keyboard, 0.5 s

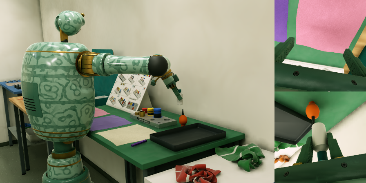R 202 326 1613, 48 87 -8, 15 0 99, 30. L -328 321 2010, 1 100 1, -51 0 86, 110. Base. Camera 1336, -1 17 98, 100 5 0

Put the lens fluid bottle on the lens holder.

R> a55 f32 w60 e2 j1 x6
